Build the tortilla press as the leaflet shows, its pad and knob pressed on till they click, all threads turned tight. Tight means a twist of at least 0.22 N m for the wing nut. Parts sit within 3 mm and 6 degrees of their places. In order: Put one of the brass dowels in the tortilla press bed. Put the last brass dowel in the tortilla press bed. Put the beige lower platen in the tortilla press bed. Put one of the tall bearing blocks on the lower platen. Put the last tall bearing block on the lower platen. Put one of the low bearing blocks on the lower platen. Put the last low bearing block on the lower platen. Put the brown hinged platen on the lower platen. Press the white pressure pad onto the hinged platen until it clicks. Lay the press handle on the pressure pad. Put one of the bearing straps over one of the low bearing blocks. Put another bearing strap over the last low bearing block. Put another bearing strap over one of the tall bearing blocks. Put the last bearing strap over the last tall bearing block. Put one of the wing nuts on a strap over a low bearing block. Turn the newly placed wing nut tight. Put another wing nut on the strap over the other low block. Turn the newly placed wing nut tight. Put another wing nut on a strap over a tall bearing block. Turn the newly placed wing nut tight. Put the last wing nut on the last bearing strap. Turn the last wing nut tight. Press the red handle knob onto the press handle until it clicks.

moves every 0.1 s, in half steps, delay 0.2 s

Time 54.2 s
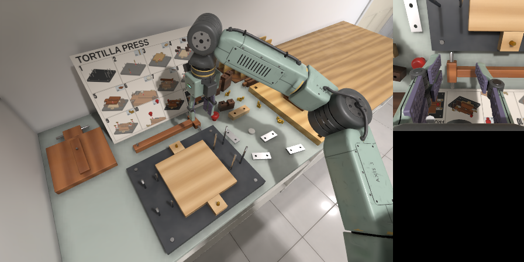C551 R509605367500600500417500445052e588574336

B532457500
B531458500
B531458501
B530460501
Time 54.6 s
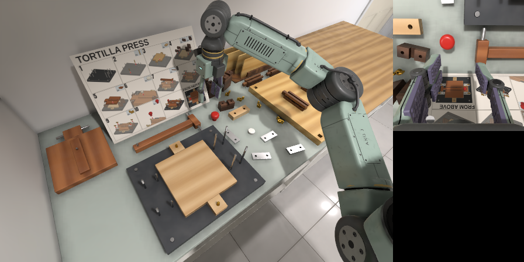C551 R517605389500600500417500445052e596574358

B529462500
B526465500
B524468500
B522471500
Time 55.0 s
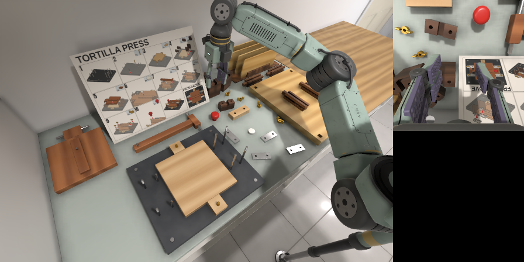C551 R524605409500600500417500444052e603574377

B519475500
B515479500
B511485500
B508490500
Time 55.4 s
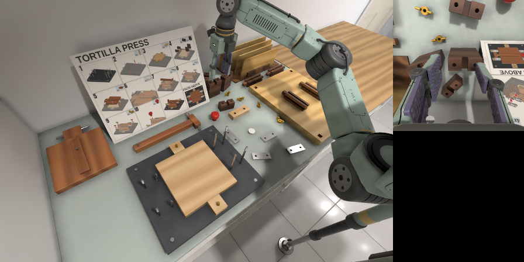C551 R528605422500600500417500444052e607574391

B504495500
hold
hold
hold
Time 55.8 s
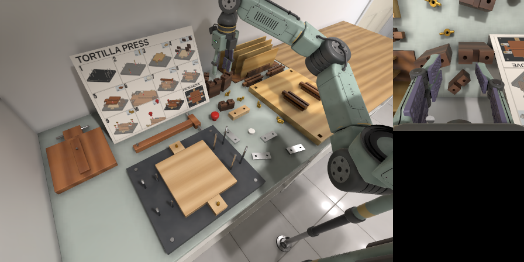C551 R529605425500600500417500444052e609574394

hold
hold
hold
R508490506500524500497
R514482514500548500495
